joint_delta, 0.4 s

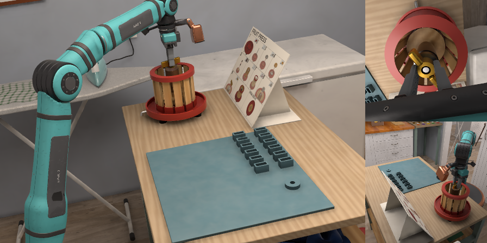R joints -47 15 68 0 96 42, 571 542 219, -1 0 -100, -8 100 0, 29. Base. Camera 486 -1266 820, 5 90 -43, 99 -11 -11

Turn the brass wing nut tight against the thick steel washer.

R499499502495499541471 B500500500
